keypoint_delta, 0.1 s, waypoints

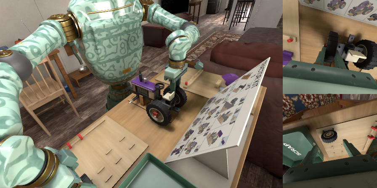R -203 401 164, 21 95 24, -76 0 66, 83. L 117 392 517, 0 100 0, -65 0 -76, 28. Base. Camera 498, -6 61 79, 100 9 0

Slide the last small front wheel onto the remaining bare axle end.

R500507500496499504502499498 L500500500519500521483500478 B500500500
